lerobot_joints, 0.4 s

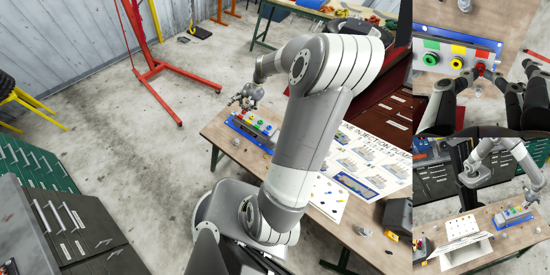R joints -13 32 0 96 -11 59 -83, 619 155 176, 1 7 -100, 20 98 7, 6, tips 0 -16 175, 30 95 176, 0 13 177, -30 99 175. Torso joints 819. Base. Camera 2 180 820, 46 17 -87, 35 -94 0
{"j1.pos": -13.4, "j2.pos": 31.7, "j3.pos": 0.5, "j4.pos": 96.2, "j5.pos": -11.4, "j6.pos": 59.0, "j7.pos": -83.0, "grip.pos": 4, "thumb_x.pos": 0.0, "thumb_y.pos": -16.4, "thumb_z.pos": 175.2, "index_x.pos": 30.3, "index_y.pos": 95.0, "index_z.pos": 176.0, "middle_x.pos": 0.0, "middle_y.pos": 12.9, "middle_z.pos": 177.5, "ring_x.pos": -30.3, "ring_y.pos": 99.1, "ring_z.pos": 175.0, "t1.pos": 818.5, "forward.pos": 0.0, "left.pos": 0.0, "turn_left.pos": 0.0}

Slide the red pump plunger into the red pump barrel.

{"j1.pos": -13.3, "j2.pos": 32.3, "j3.pos": 0.6, "j4.pos": 96.8, "j5.pos": -11.0, "j6.pos": 57.3, "j7.pos": -82.6, "grip.pos": 0, "thumb_x.pos": 0.0, "thumb_y.pos": -8.9, "thumb_z.pos": 172.1, "index_x.pos": 30.3, "index_y.pos": 95.9, "index_z.pos": 175.9, "middle_x.pos": 0.0, "middle_y.pos": -0.3, "middle_z.pos": 171.9, "ring_x.pos": -30.3, "ring_y.pos": 99.0, "ring_z.pos": 175.1, "t1.pos": 818.6, "forward.pos": 0.0, "left.pos": 0.0, "turn_left.pos": 0.0}
